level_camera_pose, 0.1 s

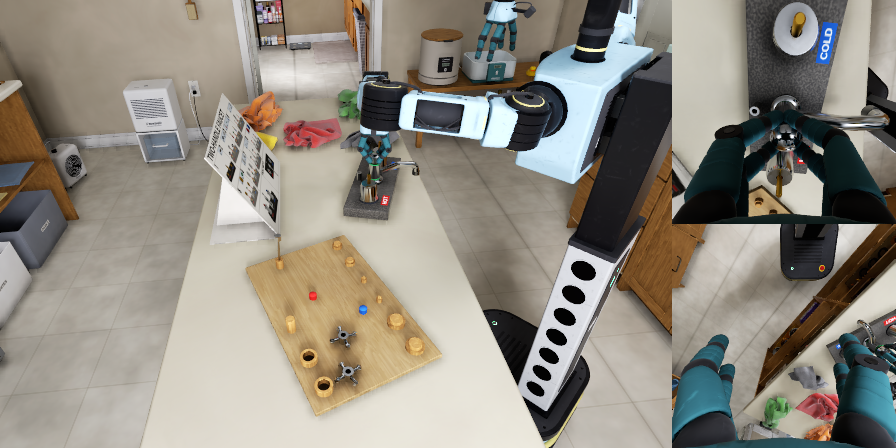R 452 399 1338, 0 100 0, -70 0 -71, 112, tips 19 -66 131, 19 66 131, -19 66 131, -19 -66 131. L 91 650 1184, 0 100 0, 99 0 -15, 0, tips 19 6 130, 19 -8 131, -19 -11 131, -19 16 130. Base. Camera 767, -2 61 80, 100 4 0
R613600585500600500430500429112t500500500i500500500m500500500r500500500 L523663546500600500599500485000t500500500i500500500m500500500r500500500 B500500500

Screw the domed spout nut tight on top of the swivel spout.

R613600584500600500430500429112 L523662546500600500570500429000t499493497i500512494m500514495r500488496
